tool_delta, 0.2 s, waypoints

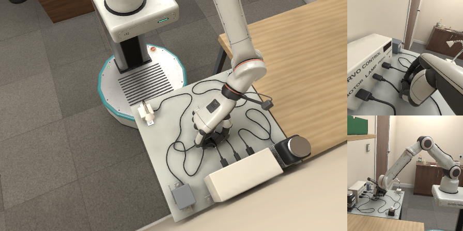R 139 734 193, 16 91 -39, -92 -1 -39, 0, tips 24 50 154, 26 82 156, 9 62 96, -14 59 83, -31 58 76. Base. Camera 1537, 0 92 38, 100 0 0

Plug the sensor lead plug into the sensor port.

R500500500500500500508t500496501i499507500m499501503r500498510l501497507 B500500500
